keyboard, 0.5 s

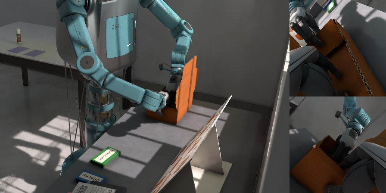R 115 716 1395, 20 90 40, 36 -44 82, 13, tips 16 27 124, 16 64 125, 6 46 65. L 159 745 1518, 7 100 -4, 25 2 97, 18, tips 15 -24 124, 15 -69 125, 6 -44 74. Base. Camera 763, 2 42 91, 100 -5 0

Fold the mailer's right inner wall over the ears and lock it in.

R> r1 x3 thumb 0 -2 1 index 0 1 0 middle 0 0 4 L> x1
